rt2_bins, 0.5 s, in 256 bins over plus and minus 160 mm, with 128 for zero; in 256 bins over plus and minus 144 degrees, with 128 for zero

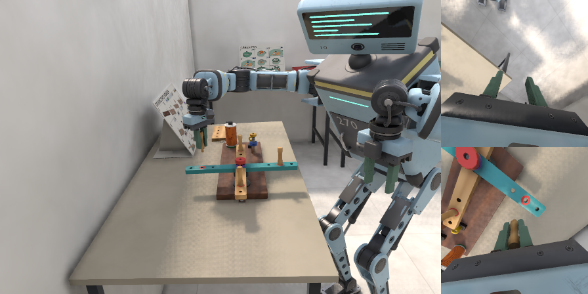R 624 -252 169, -1 1 -100, 95 32 0, 17. L 414 332 212, 0 1 -100, 0 100 1, 48. Base. Camera 1037 789 617, -39 -84 -38, -89 45 -7

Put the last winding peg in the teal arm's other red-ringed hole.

0 144 157 105 128 128 129 253 128 128 128 128 128 128 143 128 128 128
